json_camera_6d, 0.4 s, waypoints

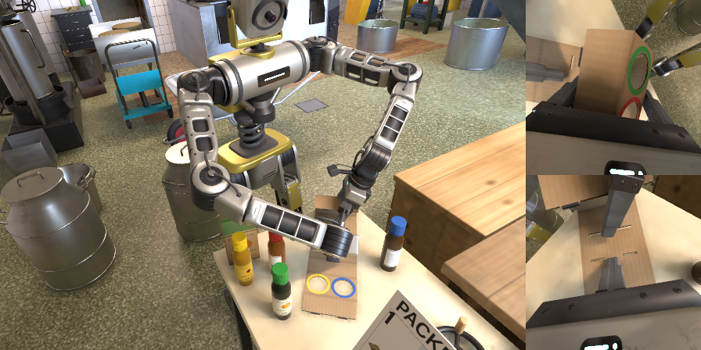R 190 187 873, 19 23 96, 98 6 -21, 0. L 217 110 945, -35 74 57, 23 -52 82, 100. Base. Camera 696, -7 -80 -59
{"right": {"position": [0.190, 0.187, 0.873], "rotation": [0.106, -0.971, 0.212, 0.977, 0.062, -0.205], "gripper": 0.000}, "left": {"position": [0.217, 0.110, 0.945], "rotation": [-0.910, -0.415, -0.012, 0.228, -0.522, 0.822], "gripper": 0.100}, "base": [0.000, 0.000, 0.000]}

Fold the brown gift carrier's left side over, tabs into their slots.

{"right": {"position": [0.190, 0.191, 0.878], "rotation": [0.110, -0.970, 0.217, 0.977, 0.066, -0.202], "gripper": 0.000}, "left": {"position": [0.218, 0.065, 0.930], "rotation": [-0.904, -0.427, -0.002, 0.228, -0.487, 0.843], "gripper": 0.100}, "base": [0.000, 0.000, 0.000]}
